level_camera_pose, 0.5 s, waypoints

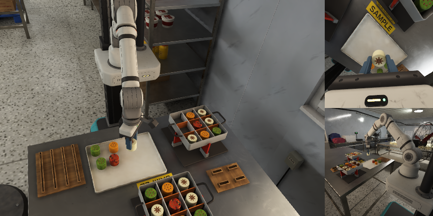R -58 758 635, 0 100 -1, -33 -1 -94, 39. Base. Camera 933, 5 67 74, 100 -8 0
R485689409500600499467499406039 B500500500

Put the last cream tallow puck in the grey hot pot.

R529688437501600500466500406001
